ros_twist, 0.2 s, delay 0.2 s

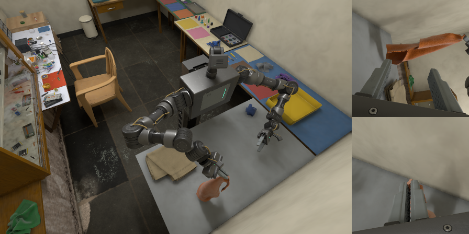R 579 -281 1226, 65 46 -61, 57 -82 -1, 4. L 517 127 988, 36 -93 -5, -39 -20 90, 55. Base. Camera 653 -599 2038, -49 28 -83, 49 87 1

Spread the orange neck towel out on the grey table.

right_twist: {linear: {x: -0.025, y: 0.055, z: 0.039}, angular: {x: 0.04, y: -0.05, z: 0.42}}
right_gripper: {position: 0.000}
left_twist: {linear: {x: -0.010, y: 0.000, z: 0.033}, angular: {x: 0.15, y: -0.44, z: -0.13}}
left_gripper: {position: 0.055}
cmd_vel: {linear: {x: 0.000, y: 0.000}, angular: {z: 0.00}}
